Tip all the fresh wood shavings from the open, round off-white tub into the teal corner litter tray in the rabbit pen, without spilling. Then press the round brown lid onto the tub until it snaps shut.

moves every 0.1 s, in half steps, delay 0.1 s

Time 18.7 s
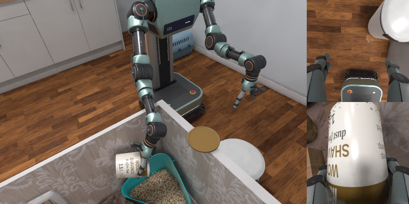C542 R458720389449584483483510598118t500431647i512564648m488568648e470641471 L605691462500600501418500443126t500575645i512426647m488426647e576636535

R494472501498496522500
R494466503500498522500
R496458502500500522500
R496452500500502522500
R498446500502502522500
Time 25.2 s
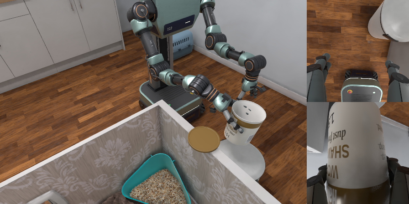C542 R579664398574541447556505583115t500432646i512564647m488565648e492653494 L605691462500600500418500443126t500575645i512426647m488426647e576636535

R517606506498512484500
R514598505497512488500
R506580505
R500564504
R498542500
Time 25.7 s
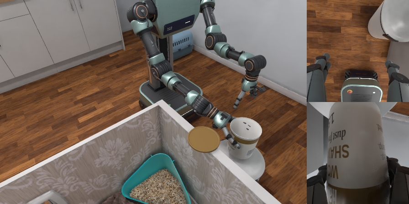C542 R582687399574533441562501578115t500432646i512564647m488565648e493654497 L605691462500600500418500443126t500575645i512426647m488426647e576636535

R500528500500500500500
R500520502
R498516502
hold
hold
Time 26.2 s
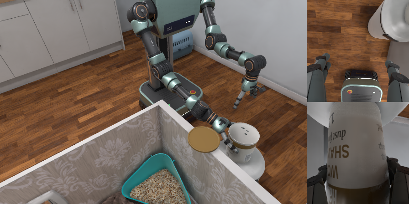C542 R582695398574533441562501578115t500432646i512564647m488565648e494653495 L605691462500600500418500443126t500575645i512426647m488426647e576636535

hold
R500498502t500508502i500491502m500495501
Rt500501500i500500501m500500501
Rt500499500i500502500m500502500
Rt500498500i500502500m500502500
Rt500497501i500503500m500502501
Rt500494500i500510499m500507498
